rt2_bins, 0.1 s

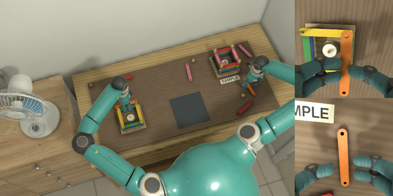R 369 -488 35, 0 0 -100, -4 -100 0, 28, tips 0 -23 130, 12 21 131, -12 22 130. L 533 156 131, 0 0 -100, 98 -20 0, 9, tips 0 15 129, 12 -11 131, -12 -11 131. Base. Camera -129 252 1585, 40 -13 -91, -44 -90 -7

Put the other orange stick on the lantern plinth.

0 128 128 124 128 128 128 203 128 130 128 128 125 128 128 126 128 129 127 126 128 128 128 255 128 128 128 128 128 128 128 128 128 128 128 128
